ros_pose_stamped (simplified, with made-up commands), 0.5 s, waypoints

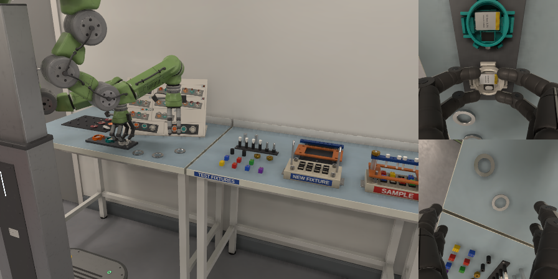R 372 -368 135, 0 0 -100, 89 46 0, 126, tips 18 -74 147, 18 74 147, -18 74 147, -18 -74 147. L 374 -98 24, -1 -4 -100, 100 -4 -1, 20, tips 18 18 131, 18 -17 131, -18 -18 131, -18 18 131. Base. Camera -878 -1041 612, 87 35 -36, 38 -92 1
right_pose: {position: {x: 0.3722, y: -0.3675, z: 0.1349}, orientation: {x: 0.517, y: 0.856, z: 0.000, w: 0.001}}
right_gripper: {position: 0.1261}
right_thumb: {thumb_x: 0.0184, thumb_y: -0.0738, thumb_z: 0.1467}
right_index: {index_x: 0.0184, index_y: 0.0737, index_z: 0.1467}
right_middle: {middle_x: -0.0184, middle_y: 0.0737, middle_z: 0.1467}
right_ring: {ring_x: -0.0184, ring_y: -0.0737, ring_z: 0.1467}
left_pose: {position: {x: 0.3743, y: -0.0977, z: 0.0239}, orientation: {x: 0.720, y: 0.694, z: -0.019, w: 0.010}}
left_gripper: {position: 0.0197}
left_thumb: {thumb_x: 0.0183, thumb_y: 0.0183, thumb_z: 0.1310}
left_index: {index_x: 0.0184, index_y: -0.0173, index_z: 0.1310}
left_middle: {middle_x: -0.0184, middle_y: -0.0183, middle_z: 0.1307}
left_ring: {ring_x: -0.0184, ring_y: 0.0179, ring_z: 0.1307}
base: {forward: 0.0000, left: 0.0000, turn_left: 0.000}

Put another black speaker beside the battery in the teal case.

right_pose: {position: {x: 0.3723, y: -0.3665, z: 0.1352}, orientation: {x: 0.516, y: 0.857, z: -0.001, w: 0.002}}
left_pose: {position: {x: 0.3764, y: -0.0926, z: 0.0413}, orientation: {x: 0.720, y: 0.694, z: -0.019, w: 0.010}}
left_gripper: {position: 0.0201}
left_thumb: {thumb_x: 0.0183, thumb_y: 0.0173, thumb_z: 0.1299}
left_index: {index_x: 0.0184, index_y: -0.0170, index_z: 0.1294}
left_middle: {middle_x: -0.0184, middle_y: -0.0157, middle_z: 0.1293}
left_ring: {ring_x: -0.0184, ring_y: 0.0159, ring_z: 0.1294}
base: {forward: -0.0008, left: 0.0001, turn_left: 0.000}
